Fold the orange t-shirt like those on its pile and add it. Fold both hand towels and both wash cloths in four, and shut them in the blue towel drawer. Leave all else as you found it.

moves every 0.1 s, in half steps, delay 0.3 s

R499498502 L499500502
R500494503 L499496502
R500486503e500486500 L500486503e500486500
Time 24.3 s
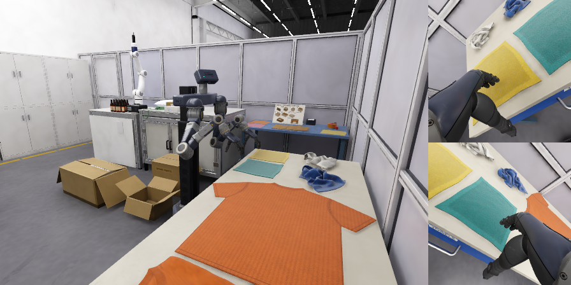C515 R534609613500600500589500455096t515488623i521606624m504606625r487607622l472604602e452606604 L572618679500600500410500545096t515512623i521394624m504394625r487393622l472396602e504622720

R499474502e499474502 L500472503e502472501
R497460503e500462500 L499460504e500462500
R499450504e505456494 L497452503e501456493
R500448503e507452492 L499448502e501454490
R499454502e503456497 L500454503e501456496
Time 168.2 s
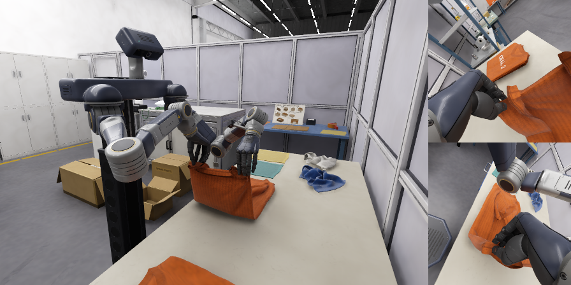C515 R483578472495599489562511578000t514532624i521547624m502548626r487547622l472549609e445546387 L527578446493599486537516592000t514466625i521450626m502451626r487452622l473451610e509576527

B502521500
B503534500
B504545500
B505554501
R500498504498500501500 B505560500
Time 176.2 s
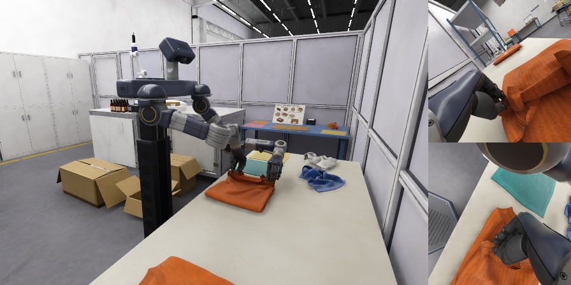C515 R528619549478587456557547567000t514533623i521547624m502547626r487547622l472549609e504552479 L572619523477586454531551580000t514465625i521449626m502451626r487452622l473451610e524591590

R499512507 L501508506
hold
hold
hold
hold
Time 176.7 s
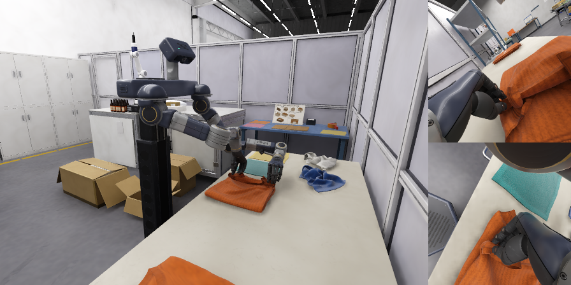C515 R529623552478587456557548567000t514533623i521547624m502547626r487547622l472549609e504554482 L574622525477586454531551580000t514465625i521449626m502451626r487452622l473451610e525590591

hold
L496498497
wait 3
R499498498504500498500t505533486i497484492m502492495r500502500l500502500 L497498499501500497500t506464483i497520490m503509494r500499500l499498500
R497498499505500497500t503517494i499500498m502504498r499511501l498509501 L497498499505500496500t503482492i499503498m502498497r499489501l496490501
R496498497507500496500t501497500i500517501m501518500r498519501l499520501 L497498499507500496500t501504499i499487500m501485499r499481500l498481501
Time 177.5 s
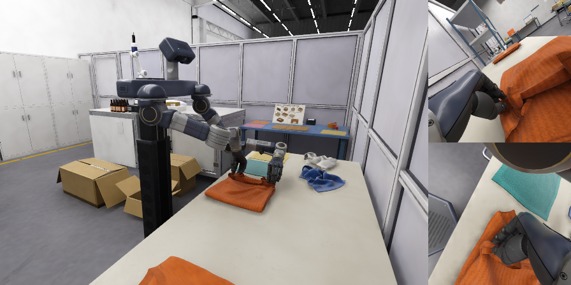C515 R529623552478587456557547567000t514533623i521547624m502547626r487547622l472549609e504554482 L573622525477586454531551580000t514465625i521449626m502451626r487452622l473451610e525590591

R496498497507500496500t501488501i500522500m501518500r498521501l500521500 L496498497507500496500t501513500i499482499m501483500r500480499l500481500
R496498497507500496500t501485502i499520500m502518500r501510499l502514499 L496496497505500497500t501517501i499482498m502485499r501486499
R497498499507500496500t500490501i499512500m501510500r502507499l501507499 L496498497505500497500t500512501i500489500m501490500l501494499
R497498499505500497500t500497500i500503500m501505500l501503499 L497498499507500496500t500504500i500497500m500496500l501496499
R497498499505500497500m500501500 L497498499507500496500
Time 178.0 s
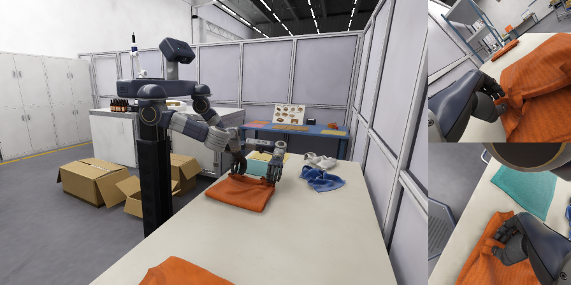C515 R529623552481590462559542569027t515525624i521568625m503567625r486568622l472571610e503555478 L573622525479589459532546583026t515474624i521432625m504433625r487431622l471431610e524591591

R496498497507500496500 L497496499507500496500t500499500
R496498497509500496500m500499500 L497496499509500496500
R499500498516500492500e486508467 L497498499515500490500
R500500500525500488500 L497498499524500486500
R499500503531500485500 L501498502531498485500
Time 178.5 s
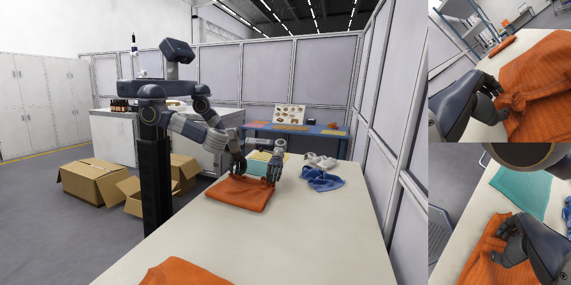C515 R529623552484593468560535572034t515522624i521571625m504571625r488571622l473574609e501556474 L574622525482592465534539586034t515478624i521429625m504429625r487428622l472427609e524591591

R501500506530500483500 L503496505531498485500
R507500514522500487500 L507498514522500489500
R513500527514500493500 L513498527514502493500e515488513
R522500540511500495500t500501500 L521498543511500495500e515486517
R526500552509500496500 L528498553509500496500
